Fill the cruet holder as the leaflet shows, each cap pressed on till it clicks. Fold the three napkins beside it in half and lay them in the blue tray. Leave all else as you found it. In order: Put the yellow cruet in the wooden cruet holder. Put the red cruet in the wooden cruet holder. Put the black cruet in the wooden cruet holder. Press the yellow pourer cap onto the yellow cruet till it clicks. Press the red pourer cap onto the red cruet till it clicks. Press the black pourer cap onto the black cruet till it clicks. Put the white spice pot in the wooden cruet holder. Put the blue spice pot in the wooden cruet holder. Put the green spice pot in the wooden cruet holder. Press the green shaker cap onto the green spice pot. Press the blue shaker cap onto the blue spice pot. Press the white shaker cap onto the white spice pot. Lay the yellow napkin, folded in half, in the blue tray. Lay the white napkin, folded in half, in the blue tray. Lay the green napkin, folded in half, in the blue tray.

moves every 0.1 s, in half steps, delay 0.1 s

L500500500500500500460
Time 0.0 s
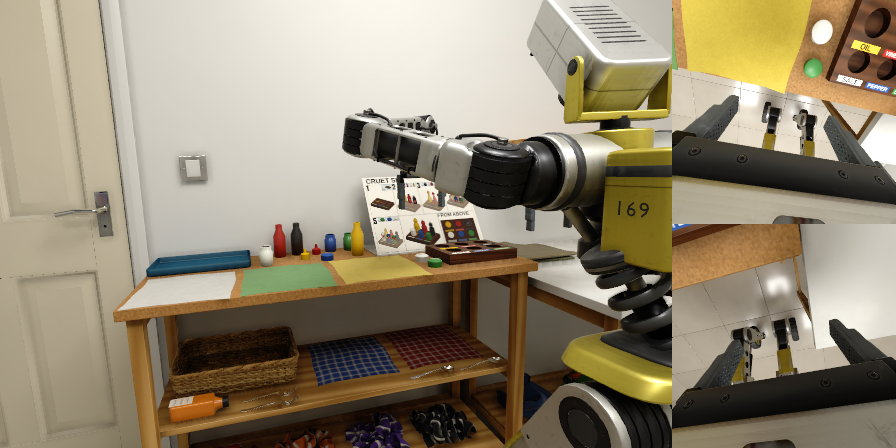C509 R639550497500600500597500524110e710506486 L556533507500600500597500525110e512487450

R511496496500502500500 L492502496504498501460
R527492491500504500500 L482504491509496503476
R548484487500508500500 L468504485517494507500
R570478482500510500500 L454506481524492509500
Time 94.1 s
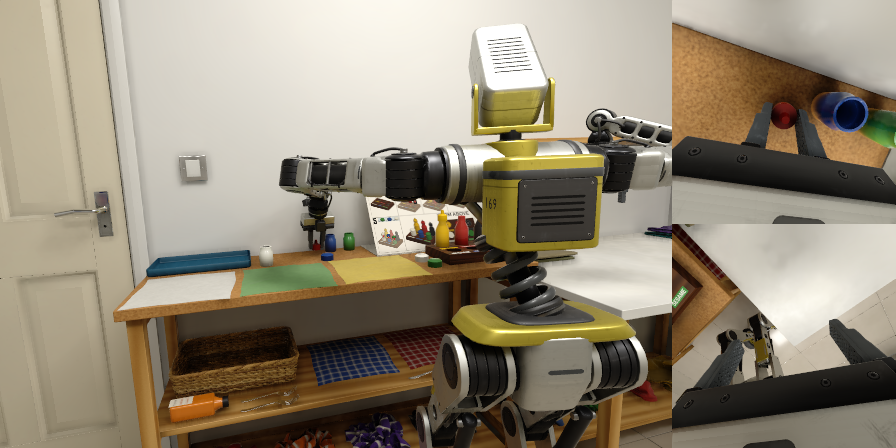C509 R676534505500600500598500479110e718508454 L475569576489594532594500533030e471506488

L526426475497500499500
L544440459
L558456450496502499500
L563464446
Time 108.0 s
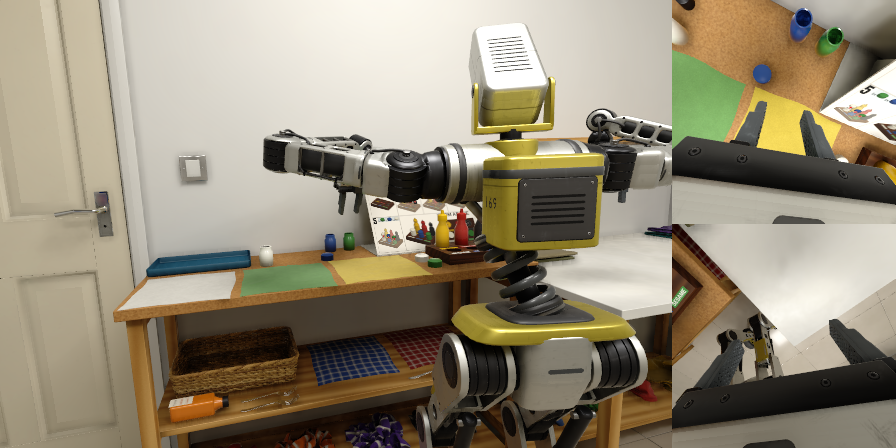C509 R676534505500600500598500479110e718507454 L502539545483592535590500543044e465493473

L409512504503492501500
L409512506501492502500
L409512506501492502500
L409512504501492502500
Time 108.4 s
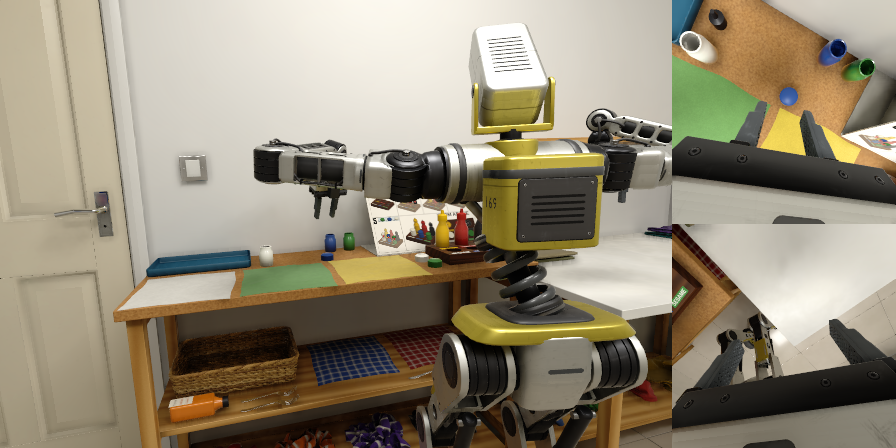C509 R676534505500600500598500479110e718507454 L480542545481592534587500549044e460501462

L409512504503490501500
L409514506502490499500
L413520509500492500500
L416528512501494502500
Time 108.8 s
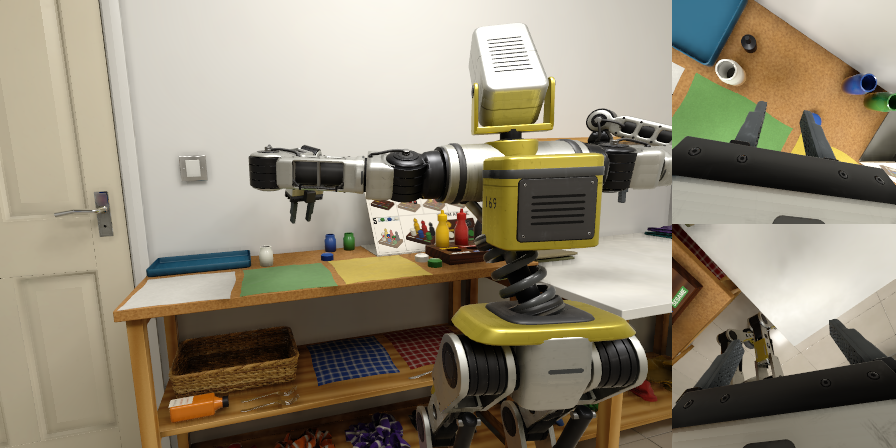C509 R676534505500600500598500479110e718507454 L463545546479592534584499554044e459503458

L421540517e502500506
L427550521e502498514
L433554528e505496523
L440558528
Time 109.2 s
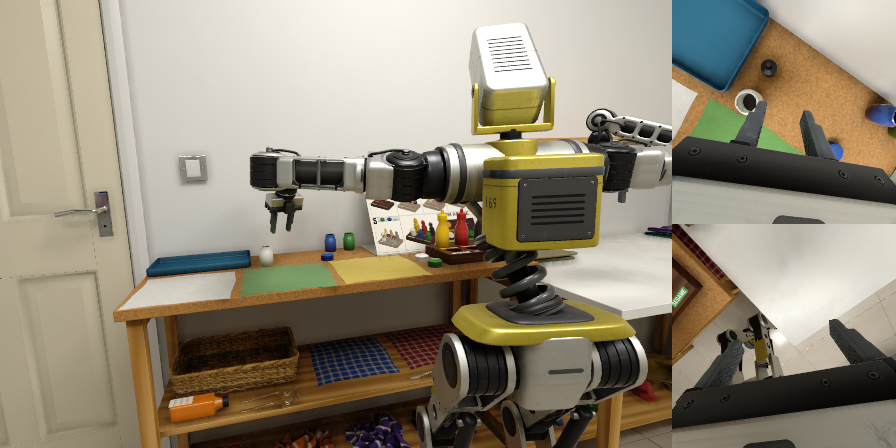C509 R676534505500600500598500479110e718508454 L445556551477592533583500556044e460503460

L447552525
L456546520
L469532516
L480520511
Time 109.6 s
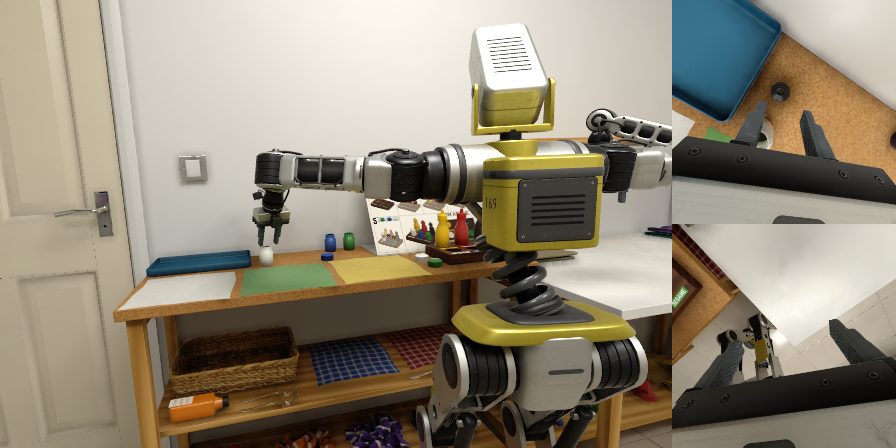C509 R676534505500600500598500479110e718508454 L435566555477592533583500556044e461504467

L489510506
hold
hold
hold
L498504501
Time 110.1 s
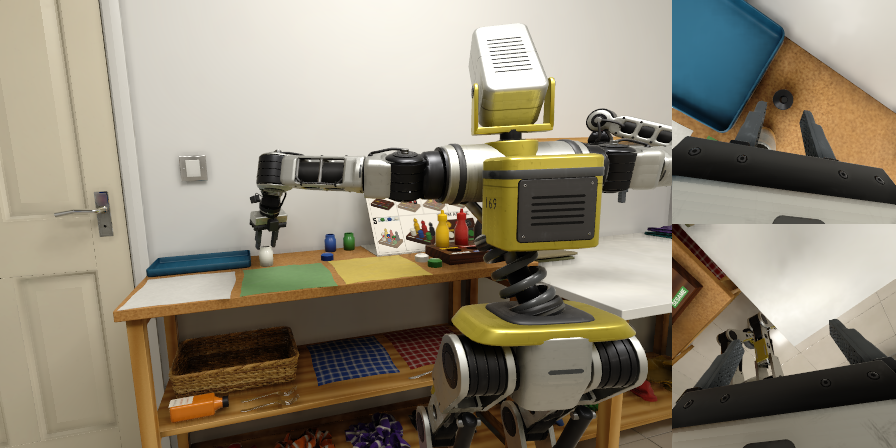C509 R676534505500600500598500479110e718508454 L434567556477591534583500556044e462504468

L497510503
L497516505
L496520508
L494522508
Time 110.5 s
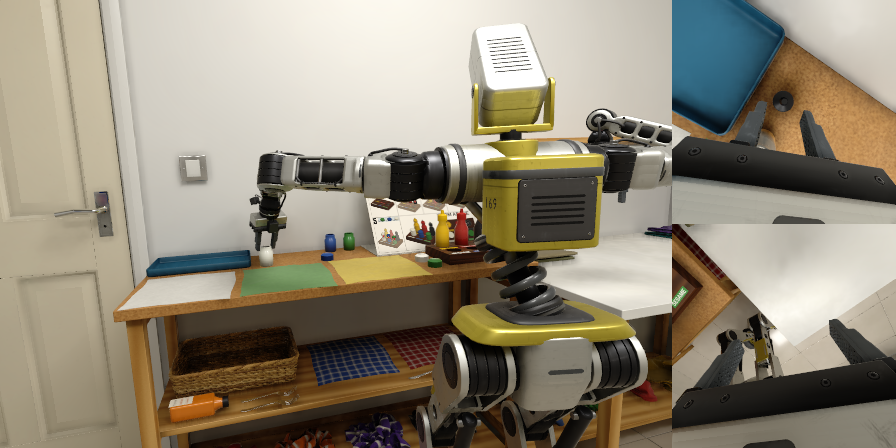C509 R676534505500600500598500479110e718508454 L433569557477591534583500556044e462505470

L496522508
L496520506
L494520508
L494518508
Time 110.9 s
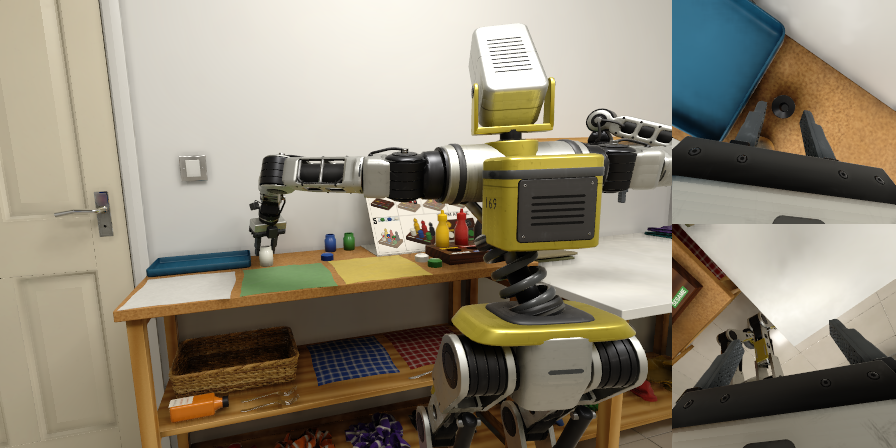C509 R676534505500600500598500479110e718508454 L432574558477591534583500556044e463506473

L496516506
L497512503
L499508503
hold
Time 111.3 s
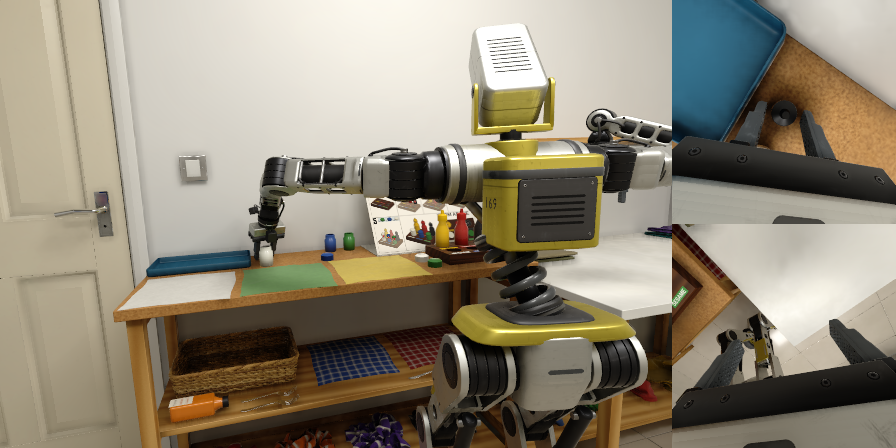C509 R676534505500600500598500479110e718508454 L431577559477591534583500556044e464507475

hold
hold
L500500500500498500460
L500500500500498500460
L501500502500500500460
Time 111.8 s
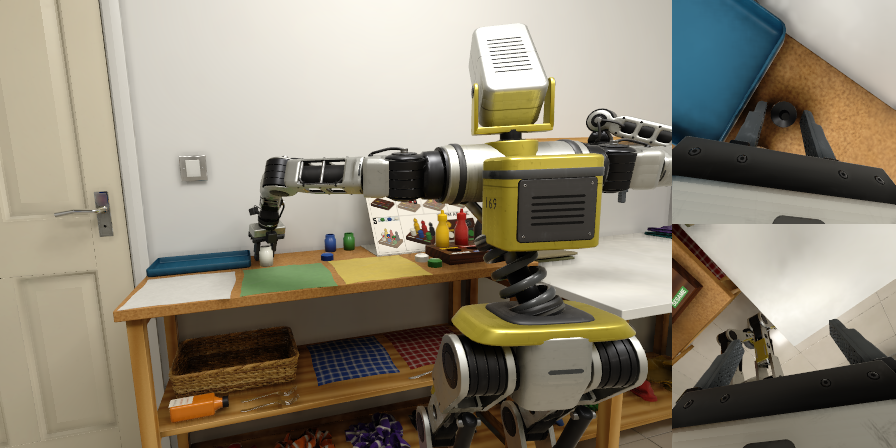C509 R676534505500600500598500479110e718508454 L431577559477591533583500556030e464507475

L500500500500500500490
L500500500502500499490
L500500500500500500490
L500500500500500500500
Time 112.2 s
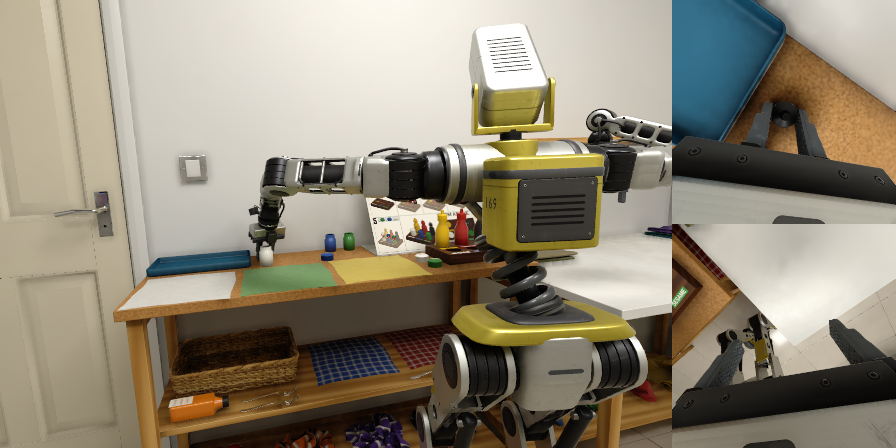C509 R676534505500600500598500479110e718508454 L431577560477591534583500556030e464507475

hold
hold
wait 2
L502480499
L502460499
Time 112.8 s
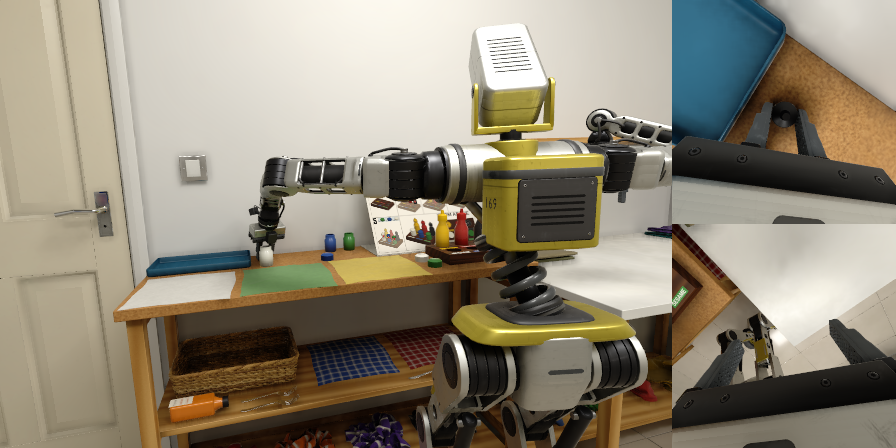C509 R676534505500600500598500479110e718508454 L431577560477591534583500556030e464507474

L504436499
L506422498
L519418494
L537428490497504499500
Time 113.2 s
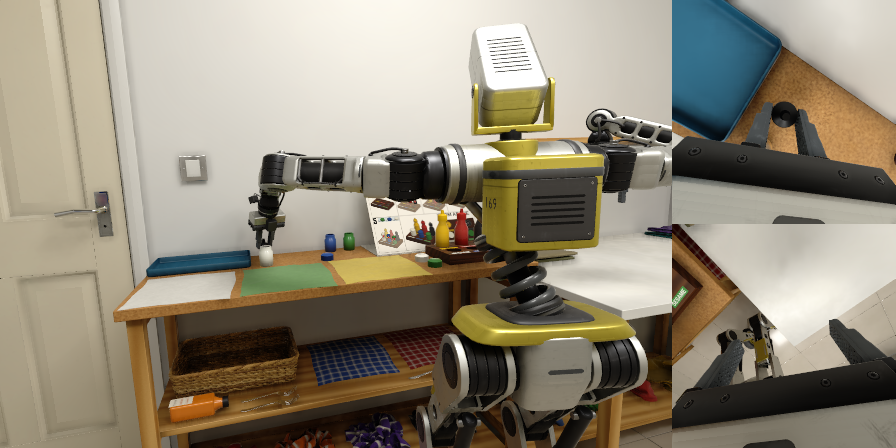C509 R676534505500600500598500479110e718508454 L432563559477591534583500556030e462503470

L558452486497506499500
L576472482497506499500e493490471
L583482478497506499500e493490473
L585484477497508499500e495494477
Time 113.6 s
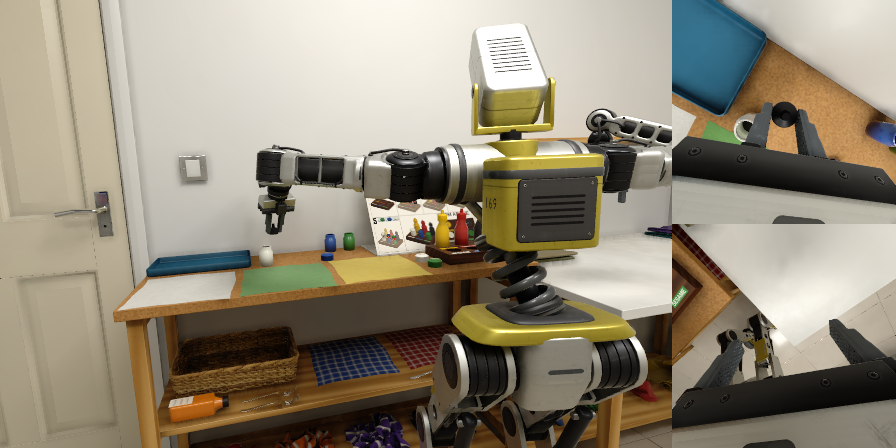C509 R676534505500600500598500479110e718508454 L446553556479592534585500553030e461501465

L587486476497508497500e496502487
L587484476497506497500e498502494
L585484477497506497500e499498498
L585484477497508499500e500496500
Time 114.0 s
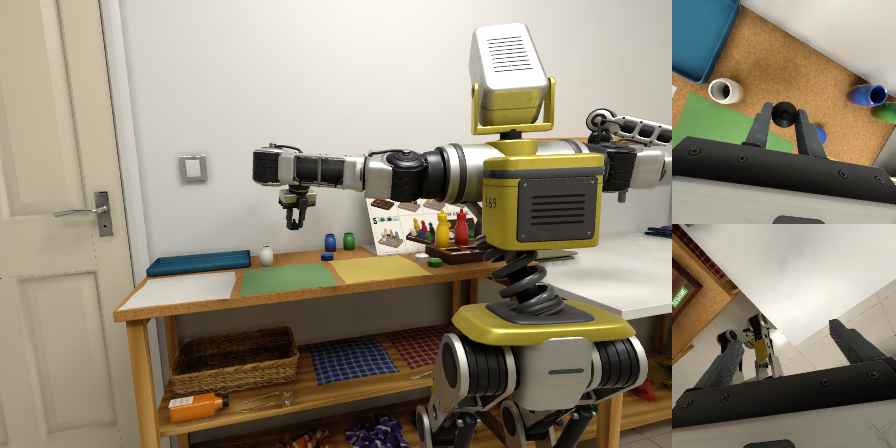C509 R676534505500600500598500479110e718507454 L462550552481593533587500549030e460501462

L585484477497508499500e504488505
L586484479496508499500e506484511
L587482483497506497500e505488517
L587484485497506497500e508486525
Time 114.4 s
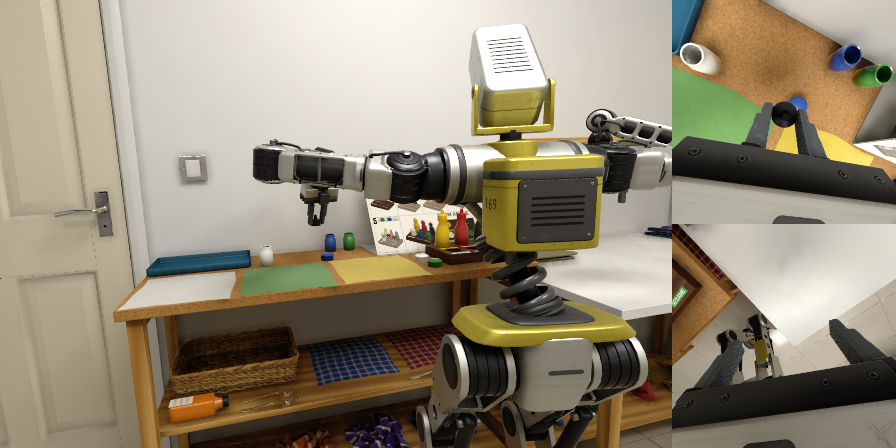C509 R676534505500600500598500479110e718508454 L483546547484593532590501544030e461498464

L588488487497506499500e512478530
L590486492497508499500
L589486495496508499500
L587488497497506499500
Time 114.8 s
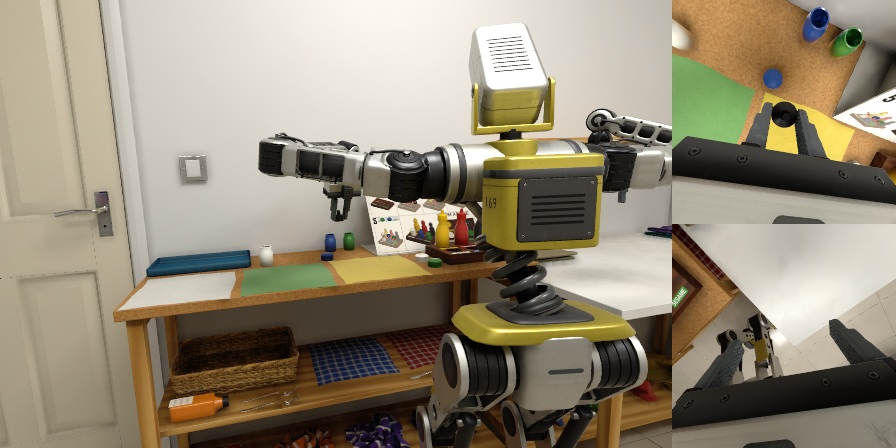C509 R676534505500600500598500479110e718507454 L502543544486594531592500539030e465493472

L590490499497506499500
L589488503497506499500e538466553
L590488505497506499500e545464555
L589488503497506499500e546468552
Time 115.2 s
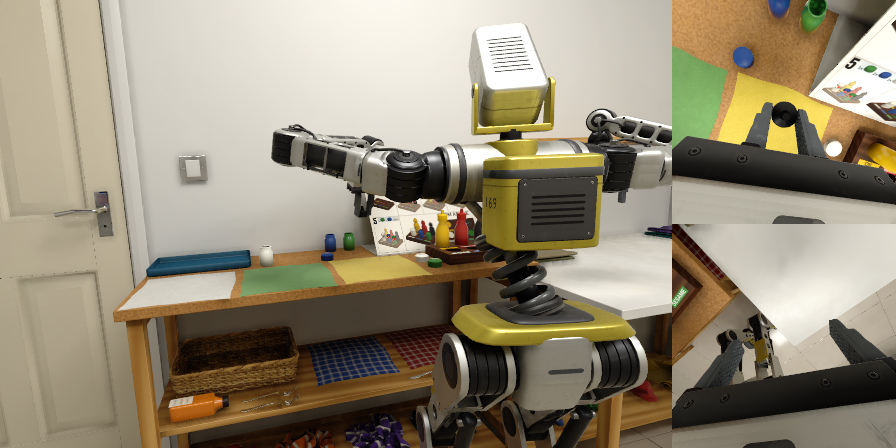C509 R676534505500600500598500479110e718508454 L518541544488595530593501536030e470488481

L589488503497506497500e550472551
L588488506497506499500
L590490505499506498500
L589490503499506498500
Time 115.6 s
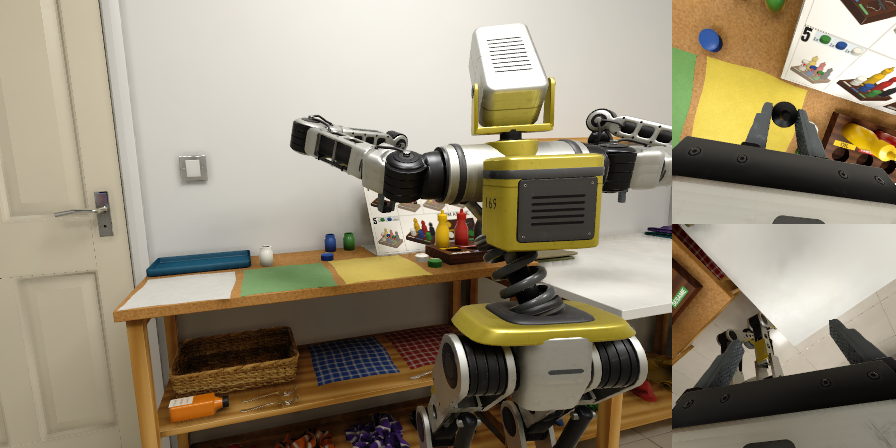C509 R676534505500600500598500479110e718508454 L537538545490595528595501532030e481482493

L589488503497506499500
L588488506497506499500
L588490506497506499500e570482534
L588490506497506499500e573482531
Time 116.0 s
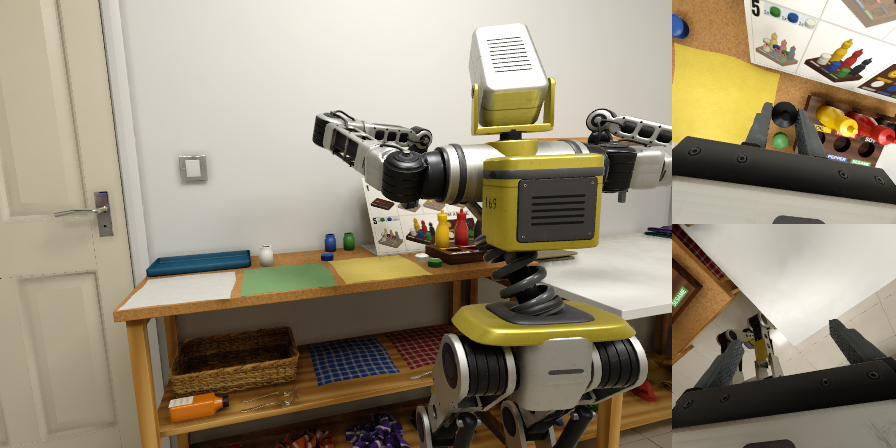C509 R676534505500600500598500479110e718508454 L559536547492596527596501527030e499477505

L589490509497506499500e577490530
L588494514e579498529
L586498521497502499500e581502524
L585498523497500497500
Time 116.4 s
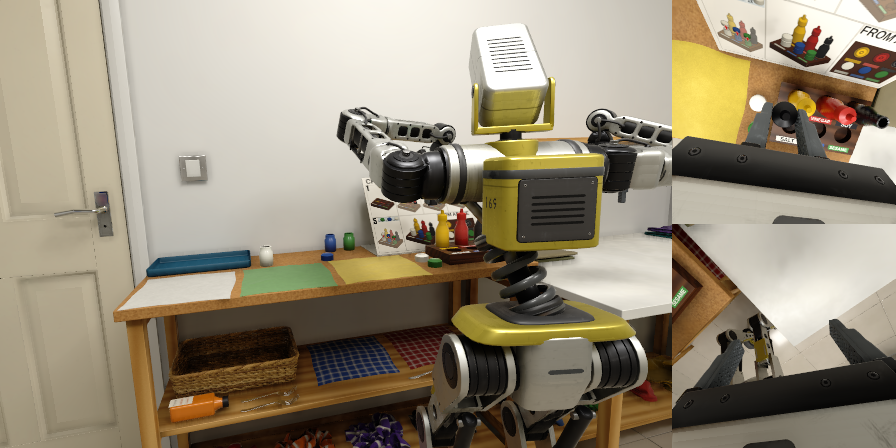C509 R676534505500600500598500479110e718508454 L578534549493596525597501524030e517476511

L586500525497500497500
L586502525497500499500
L586504527496500499500
L584506528495500497500
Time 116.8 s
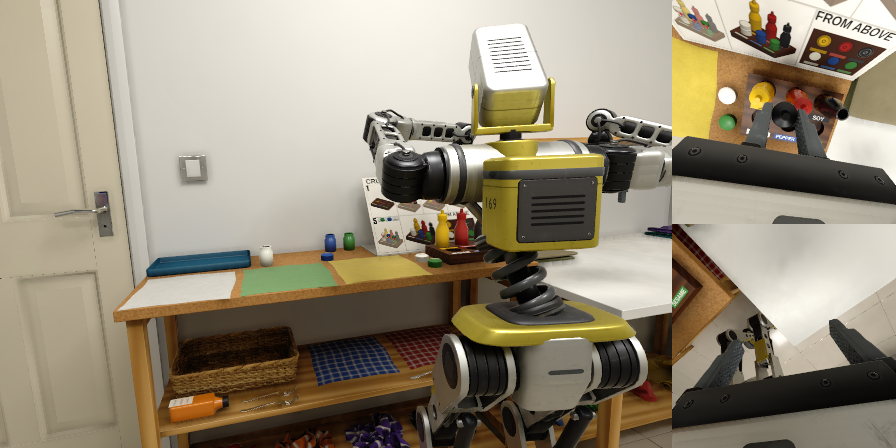C509 R676534505500600500598500479110e718508454 L596534555494597522597500524030e536480514

L583510530495500497500
L577516530495500497500
L560528525
L540538519499500498500
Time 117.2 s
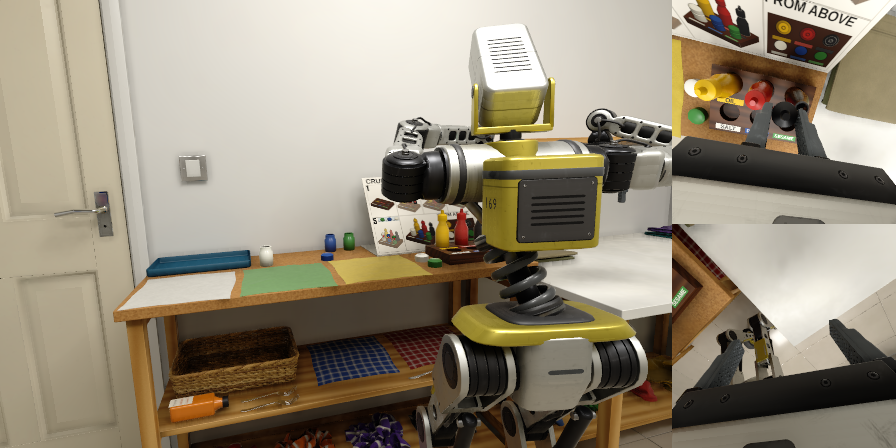C509 R676534505500600500598500479110e718508454 L614537561495598517597500525030e556487513

L518538511
L504530507
L501516502500502500500
hold
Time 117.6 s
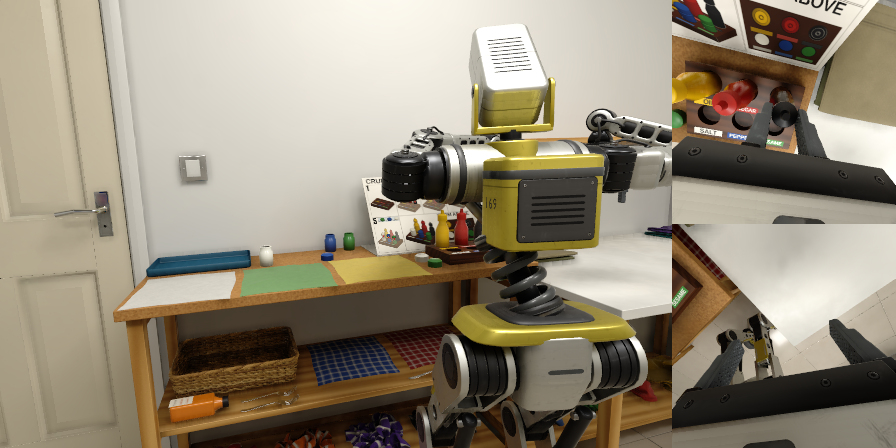C509 R676534505500600500598500479110e718508454 L617544563496598517597500525030e559491513

L500500500
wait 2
L500500500500498500500
L500502500
L500504500
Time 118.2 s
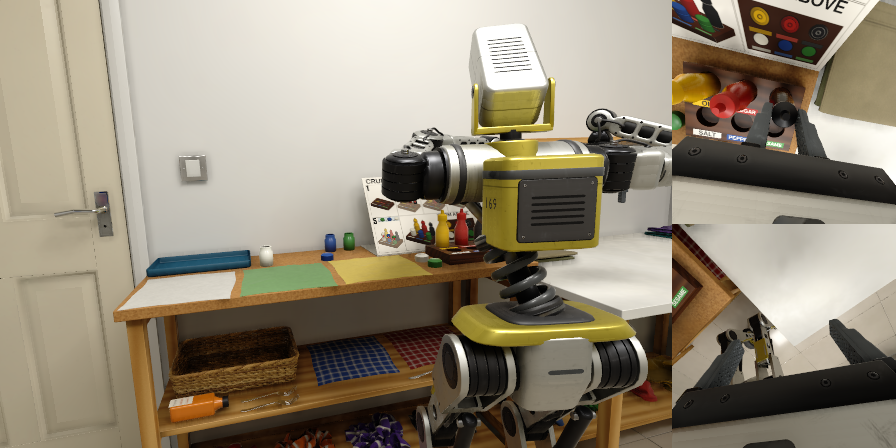C509 R676534505500600500598500479110e718508454 L617544563496598517597500525030e560491513

L500504500
L499502498
L501500496
L501500496
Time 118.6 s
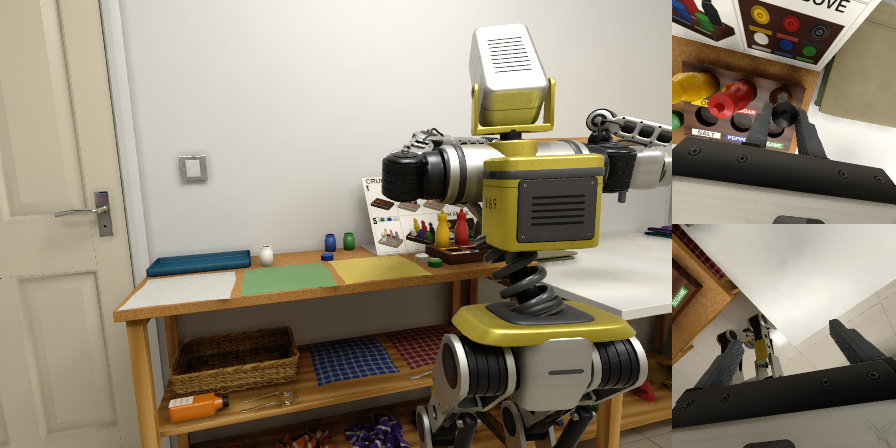C509 R676534505500600500598500479110e718508454 L617545563496598517597500525030e559492513

L501500496504500501500
L501500496509500503500
L501500497514500504500
L500502500516500505500
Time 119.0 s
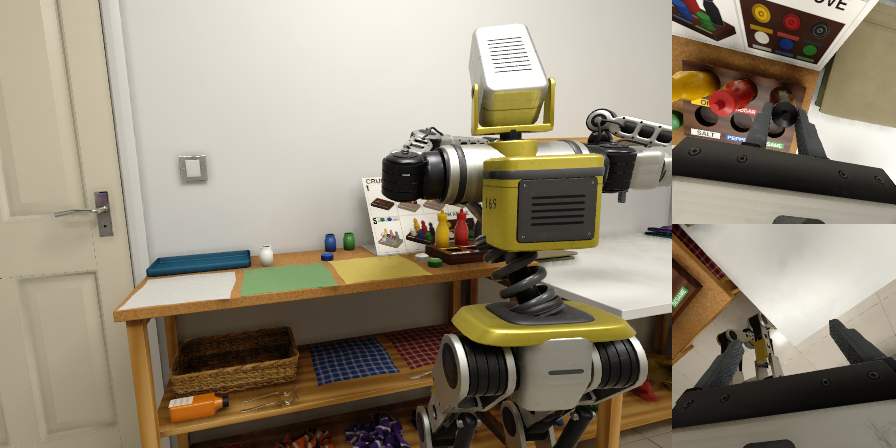C509 R676534505500600500598500479110e718508454 L617545561494597522597500525030e558490513

L500504500518500505500
L500502500518500503500
L499502498516500503500
L500504500511500503500
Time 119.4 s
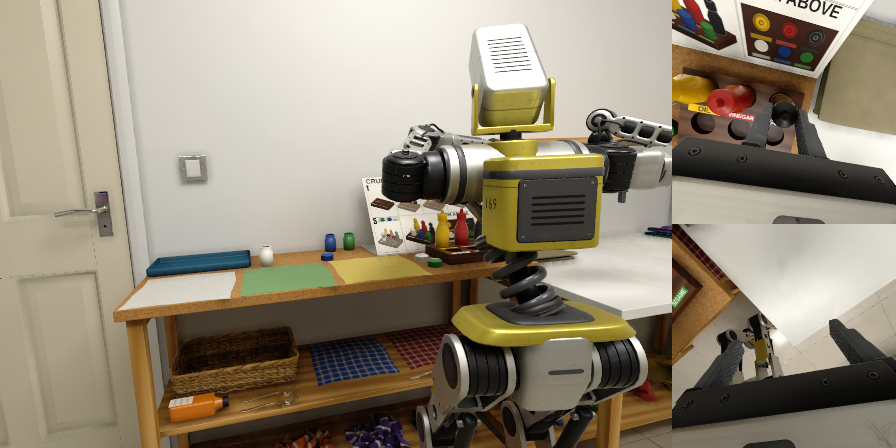C509 R676534505500600500598500479110e718508454 L618546561492594533597500525030e557488513

L501506502509500503500
L501506502
L500506500
L500506500
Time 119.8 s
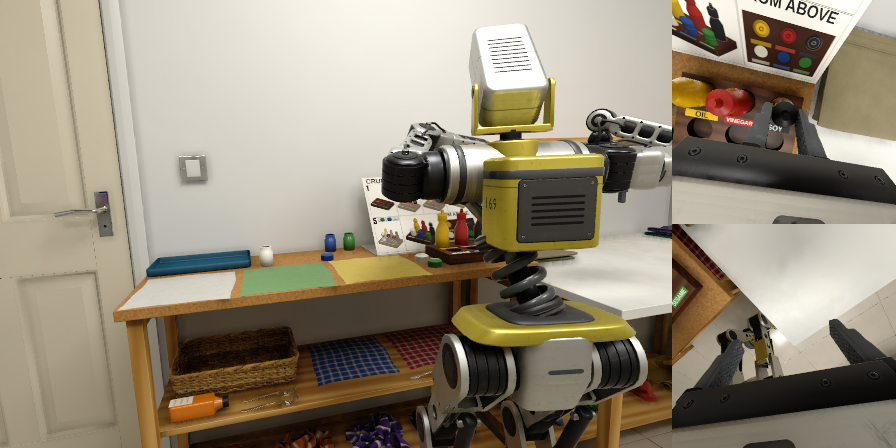C509 R676534505500600500598500479110e718508454 L618547562490591539597500525030e557487513

L500508500
L500506500
L500510500
hold
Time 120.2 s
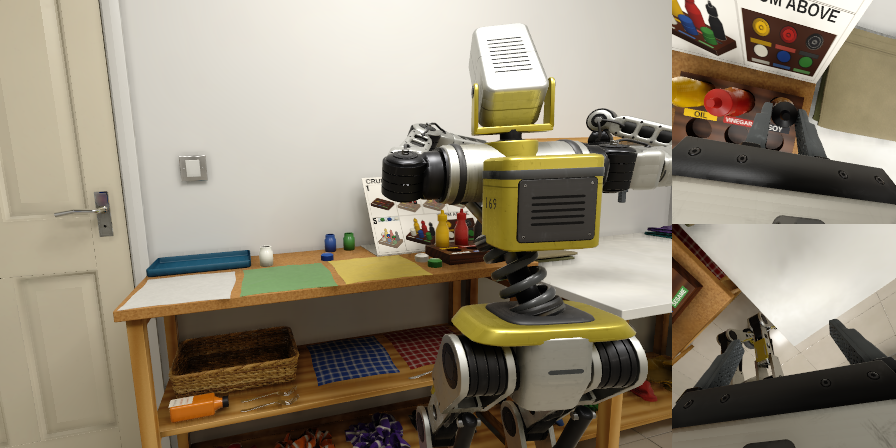C509 R676534505500600500598500479110e718508454 L618547562490591540597500525030e557487513

L500510500500500500500
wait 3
L501512502
L499514503
L498518501
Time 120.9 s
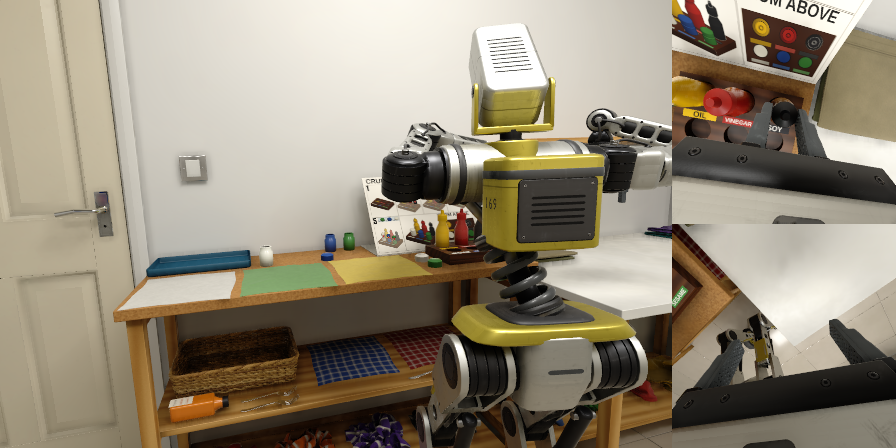C509 R676534505500600500598500479110e718508454 L618547562490591540597500525030e557487513

L500520500
L498522501
L499524503
L499526503
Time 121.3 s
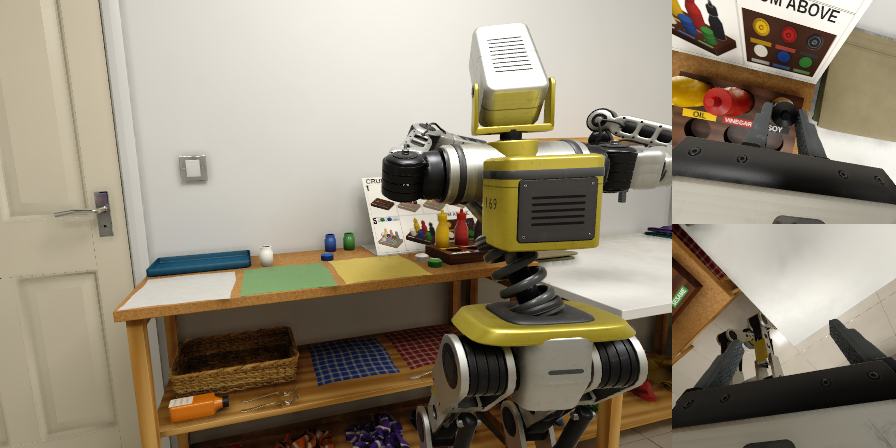C509 R676534505500600500598500479110e718508454 L618548561490591541597499525030e557487513

L500530500
L500532500
L498534501
hold
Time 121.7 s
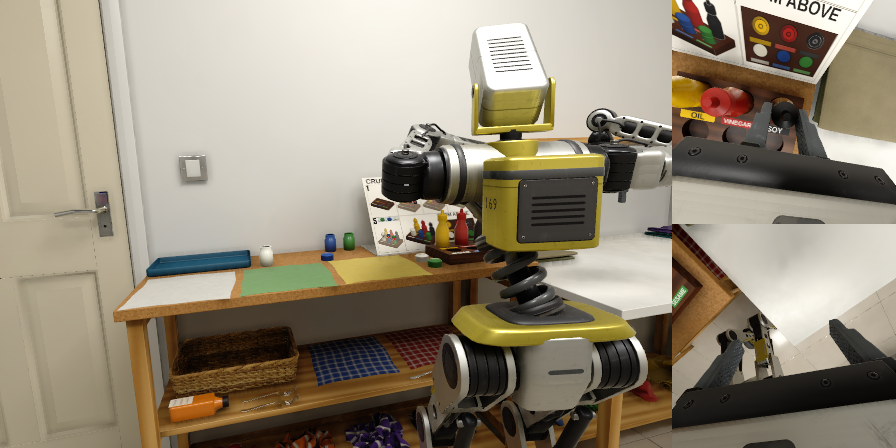C509 R676534505500600500598500479110e718508454 L618549562490591541597500525031e557488513

hold
hold
L500514500
L500508500
L500502500
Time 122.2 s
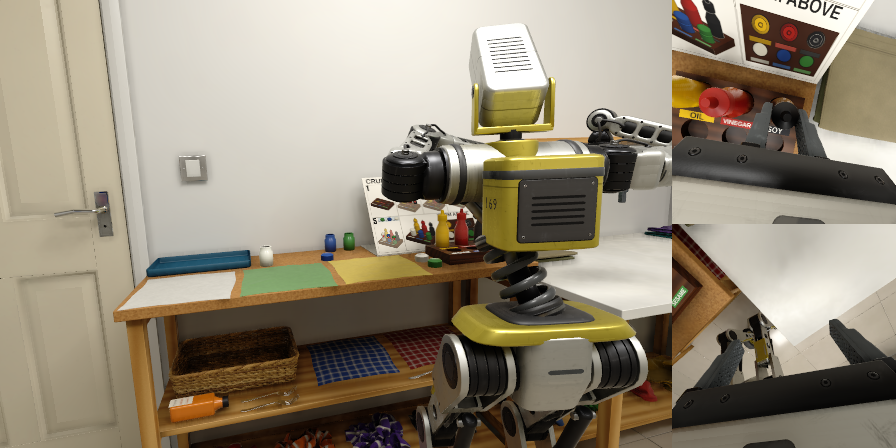C509 R676534505500600500598500479110e718508454 L618550562490591541597500525030e557488513

L500496500
L500494500
L500492500
hold
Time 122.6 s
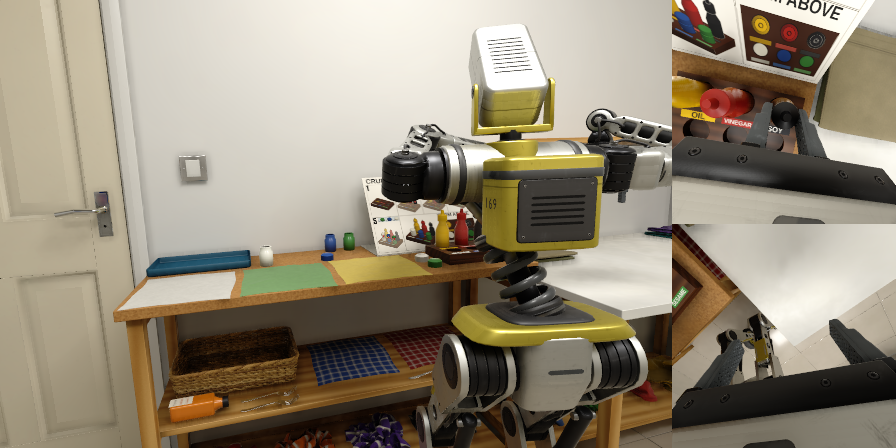C509 R676534505500600500598500479110e718508454 L617549562490591540597500525030e557488513

hold
hold
L500502500
L500504500
L500506500
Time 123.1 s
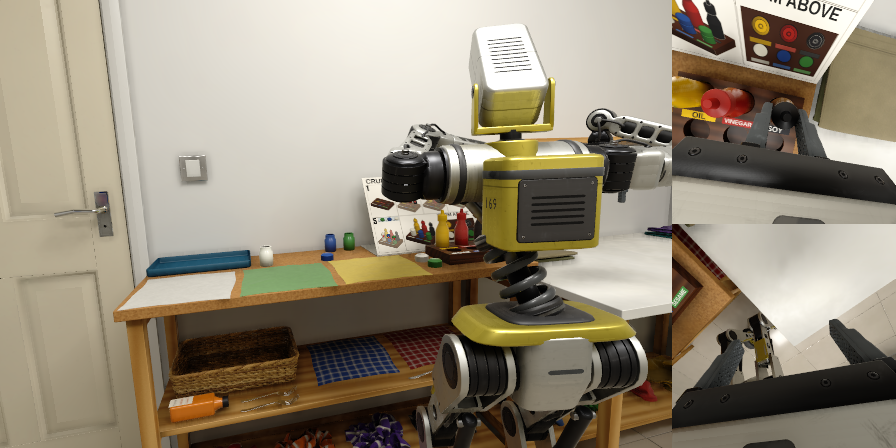C509 R676534505500600500598500479110e718508454 L617549562490591540597500525030e557488513

L500506500
hold
hold
hold
L500502500500500500514
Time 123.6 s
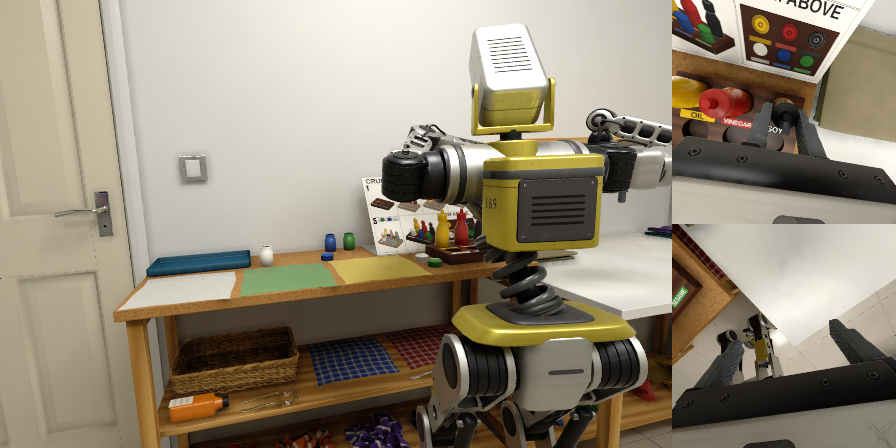C509 R676534505500600500598500479110e718508454 L617549562490591540597500525030e557488513

hold
L500500500
hold
hold
hold
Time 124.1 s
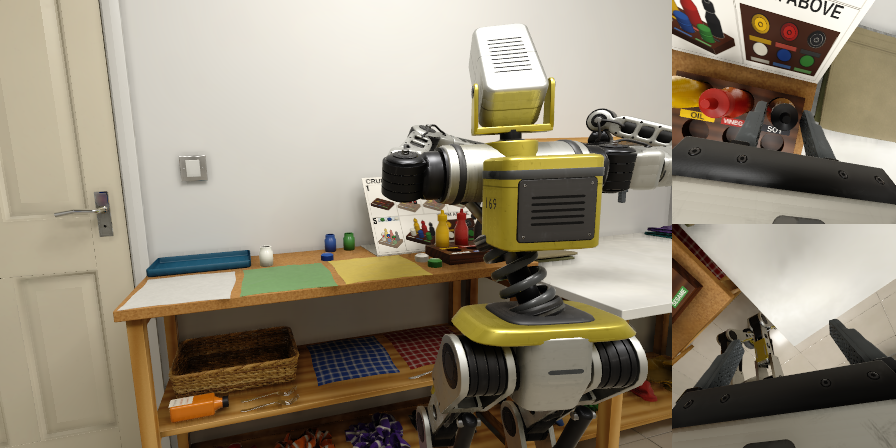C509 R676534505500600500598500479110e718508454 L617550562490591540597500525044e557488513

L502482493500500500514
L503462484
L504440473
L498430467e489452485
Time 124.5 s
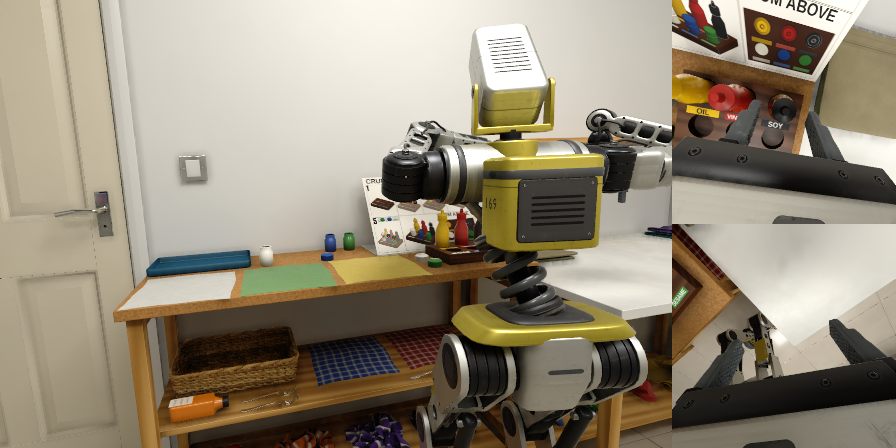C509 R676534505500600500598500479110e718508454 L618542559490591540597500525058e556484512

L469444468e462450491
L436468472500498500500
L417488478500496500500
L412496480
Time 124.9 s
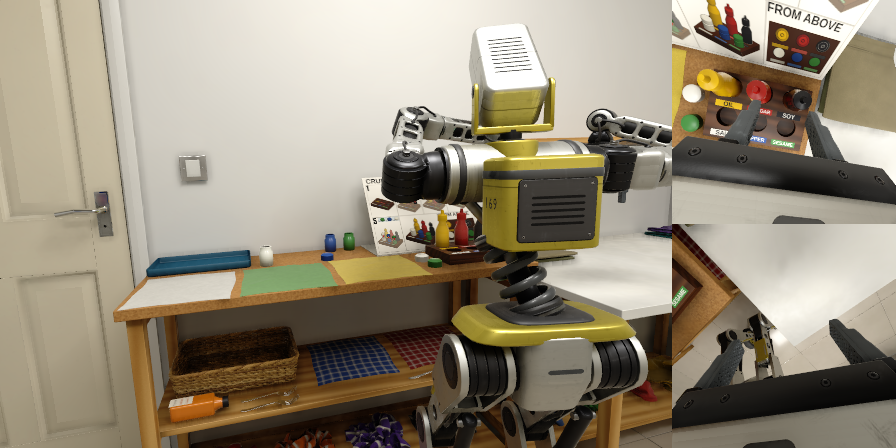C509 R676534505500600500598500479110e718508454 L607534552490591540597500526058e544475511

L410500481501496502500
L408500481
L410500482503496501500
L410500482
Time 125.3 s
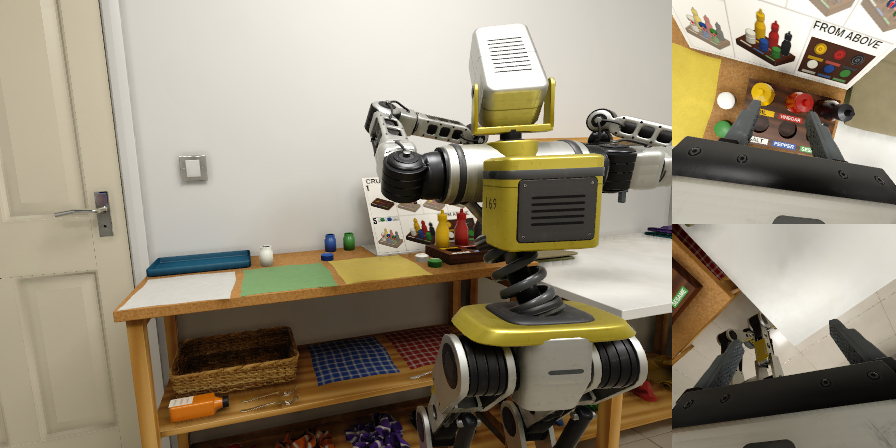C509 R676534505500600500598500479110e718508454 L588534548488590541596500528058e525471510

L410500481
L410500481501496502500e417490472
L410500481e421494469
L410500481501496502500e419500465
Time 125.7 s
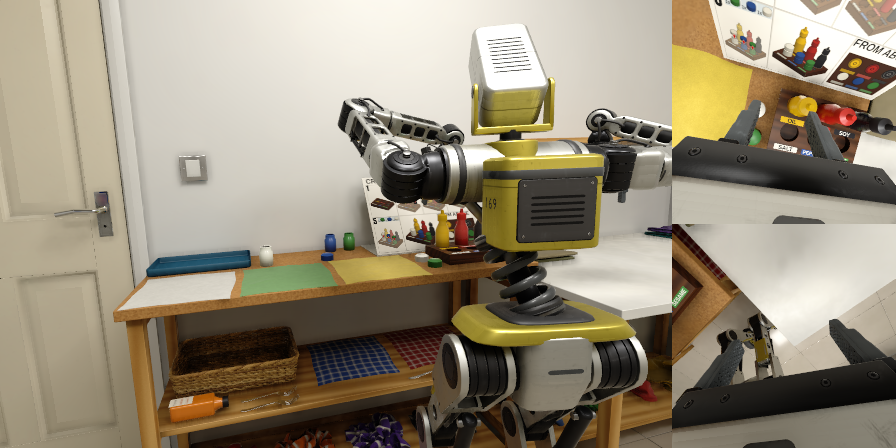C509 R676534505500600500598500479110e718508454 L571533544487590542595500530058e511470506

L408502483e418506461
L410500482503496501500
L411502484
L410506487503496501500
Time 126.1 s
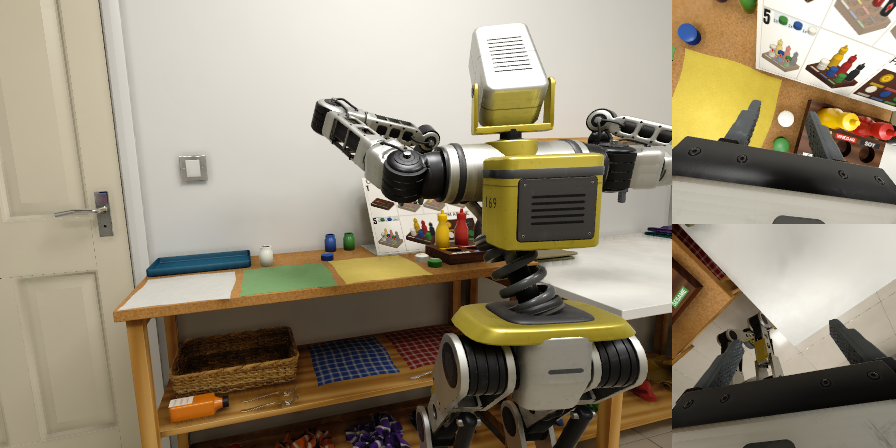C509 R676534505500600500598500479110e718507454 L549534540486589543595500532058e489472494

L408510487
L410512489501496502500
L411514491503494501500e436536438
L410516493e441540433
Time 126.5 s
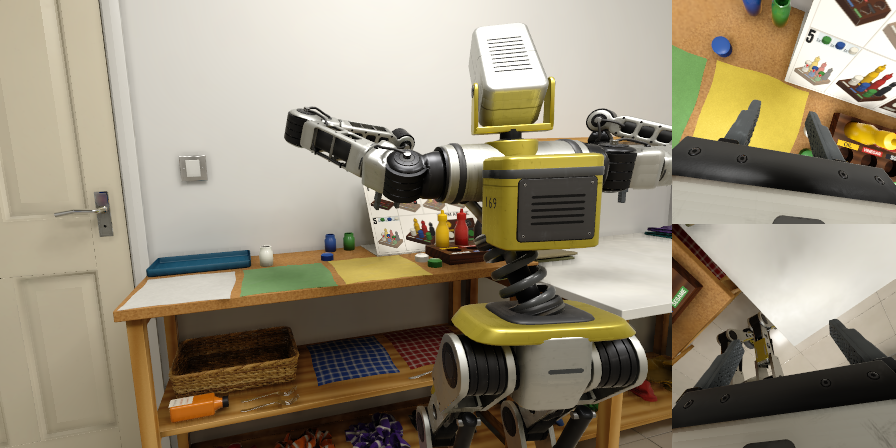C509 R676534505500600500598500479110e718507454 L532536537484589543594500534058e477478485

L410516493503496501500
L410516493503496503500
L410516493503496503500
L410516493503496501500
